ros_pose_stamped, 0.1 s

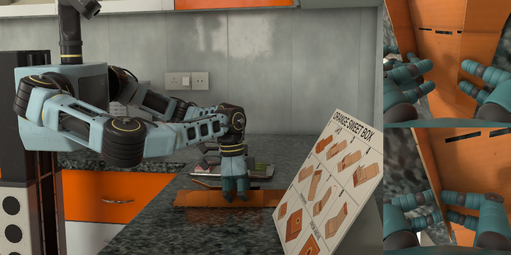R 540 -79 867, 11 0 -99, 1 100 0, 0, tips 19 -15 107, 19 -2 101, -19 4 107, -19 -8 107. L 504 18 889, 9 -57 -82, -13 81 -57, 37, tips 19 27 111, 19 -26 111, -19 -26 110, -19 27 111. Base. Camera 723 -1338 1283, -23 96 -16, 97 23 -2
right_pose: {position: {x: 0.5396, y: -0.0788, z: 0.8671}, orientation: {x: 0.003, y: 0.999, z: -0.002, w: 0.054}}
right_gripper: {position: 0.0000}
right_thumb: {thumb_x: 0.0186, thumb_y: -0.0146, thumb_z: 0.1066}
right_index: {index_x: 0.0186, index_y: -0.0017, index_z: 0.1008}
right_middle: {middle_x: -0.0186, middle_y: 0.0038, middle_z: 0.1067}
right_ring: {ring_x: -0.0186, ring_y: -0.0078, ring_z: 0.1071}
left_pose: {position: {x: 0.5035, y: 0.0181, z: 0.8887}, orientation: {x: -0.076, y: 0.951, z: -0.300, w: 0.025}}
left_gripper: {position: 0.0366}
left_thumb: {thumb_x: 0.0186, thumb_y: 0.0266, thumb_z: 0.1109}
left_index: {index_x: 0.0186, index_y: -0.0263, index_z: 0.1106}
left_middle: {middle_x: -0.0186, middle_y: -0.0261, middle_z: 0.1104}
left_ring: {ring_x: -0.0186, ring_y: 0.0266, ring_z: 0.1109}
base: {forward: 0.0000, left: 0.0000, turn_left: 0.000}

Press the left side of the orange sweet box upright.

right_pose: {position: {x: 0.5393, y: -0.0772, z: 0.8677}, orientation: {x: 0.004, y: 0.999, z: -0.002, w: 0.053}}
right_thumb: {thumb_x: 0.0186, thumb_y: -0.0058, thumb_z: 0.1008}
right_index: {index_x: 0.0186, index_y: -0.0117, index_z: 0.0858}
right_middle: {middle_x: -0.0186, middle_y: -0.0119, middle_z: 0.0908}
right_ring: {ring_x: -0.0186, ring_y: 0.0082, ring_z: 0.0941}
left_pose: {position: {x: 0.5034, y: 0.0170, z: 0.8870}, orientation: {x: -0.076, y: 0.950, z: -0.301, w: 0.025}}
left_gripper: {position: 0.0374}
left_thumb: {thumb_x: 0.0186, thumb_y: 0.0264, thumb_z: 0.1117}
left_index: {index_x: 0.0186, index_y: -0.0266, index_z: 0.1107}
left_middle: {middle_x: -0.0186, middle_y: -0.0264, middle_z: 0.1105}
left_ring: {ring_x: -0.0186, ring_y: 0.0271, ring_z: 0.1110}
